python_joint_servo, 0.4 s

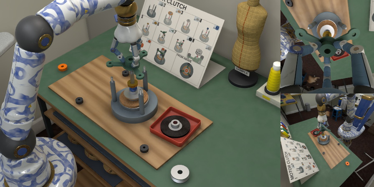R joints 14 17 16 83 -4 80 52, 517 -9 1030, 0 1 -100, 64 -77 0, 36, tips 0 -25 146, 22 13 146, -24 13 146. Torso joints 426. Base. Camera -227 -881 1872, 50 56 -66, 71 -70 -5
arm.servo_j([0.239, 0.297, 0.280, 1.447, -0.075, 1.405, 0.916])
arm.gripper.move(0.036)
arm.move_thumb(0.000, -0.025, 0.146)
arm.move_index(0.022, 0.013, 0.146)
arm.move_middle(-0.024, 0.013, 0.146)
torso.move(0.426)
base.move(0.000, 0.000, 0.000)

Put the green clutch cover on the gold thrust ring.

arm.servo_j([0.236, 0.297, 0.278, 1.467, -0.075, 1.384, 0.927])
arm.gripper.move(0.021)
arm.move_thumb(0.000, -0.014, 0.141)
arm.move_index(0.007, 0.005, 0.139)
arm.move_middle(-0.009, 0.005, 0.139)
